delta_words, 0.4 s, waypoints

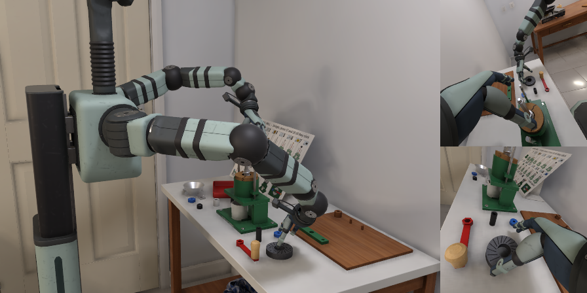R 178 556 1151, -44 89 12, 26 0 96, 81, tips 12 -11 103, 20 89 104, 5 90 105, -8 34 55. L 93 328 1395, -33 89 -31, -70 -1 71, 81, tips 12 11 103, 20 -89 104, 5 -89 105, -8 -34 55. Base. Camera 609, 0 24 97, 100 0 0

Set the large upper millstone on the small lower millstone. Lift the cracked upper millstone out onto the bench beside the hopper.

R left 1 away 1 tipaway 0t500500500i500500500m500500500r500500500 L left 1 down 13 away 2 tipaway 0t500500500i500501500m500500500r500500500 B500500500
